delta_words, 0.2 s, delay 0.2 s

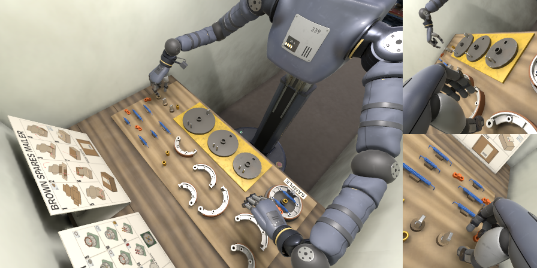R -178 710 724, 0 100 0, -75 0 -66, 16, tips 15 26 124, 15 69 125, 6 43 74, -10 40 66, -21 39 59. L 203 657 134, -17 97 17, 24 21 -95, 40, tips 15 -19 124, 21 -74 126, 4 -74 125, -12 -75 122, -27 -77 109. Base. Camera 800, 3 83 55, 100 -3 0

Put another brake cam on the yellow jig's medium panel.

R right 9 down 19 near 11 open 1t500500500i500500500m500500500r500500500l500500500 L right 0 open 1t500500500i500500500m500500500r500501500l500500500 B500500500
